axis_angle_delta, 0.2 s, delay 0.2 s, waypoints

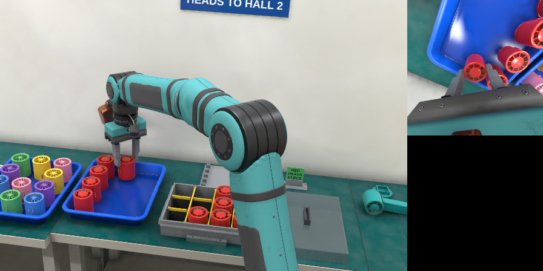R 780 291 67, 0 1 -100, -44 90 0, 49. Camera -534 341 806, 87 -18 -45, -18 -98 4

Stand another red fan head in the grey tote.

position: -4.0 -3.3 7.2; rotation: -0.94 -0.27 0.22 0.2; gripper: 4.4
